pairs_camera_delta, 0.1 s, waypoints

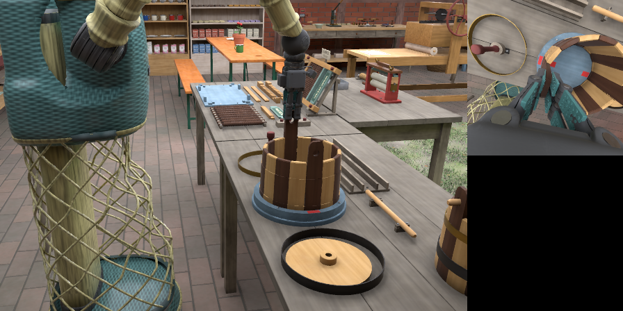R 191 -138 1456, 0 93 36, 19 36 -92, 11. Base. Camera 666, 1 -93 -36

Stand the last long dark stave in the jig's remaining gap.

position x=+1 y=+22 z=+9 rotation rx=-0.3 ry=-0.2 rz=-0.1 grip=-11 | base forward=+0 left=+0 turn_left=+0.0
